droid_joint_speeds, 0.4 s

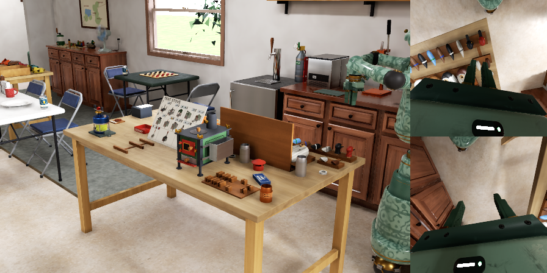R joints 103 41 -101 112 124 -99 125, 428 -167 245, 0 0 -100, 40 91 0, 66. L joints 112 62 -94 119 -118 117 -128, 397 280 330, 0 0 -100, -57 82 -1, 14. Torso joints 380. Base. Camera 344 2681 872, 34 -89 -31, -94 -35 0

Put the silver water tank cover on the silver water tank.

[0.00, -0.01, 0.00, -0.01, 0.00, 0.00, 0.00, 0.40, 0.00, 0.00, 0.00, 0.00, 0.00, 0.00, -0.01, 0.87, 0.000, 0.116, -0.080, 0.186]
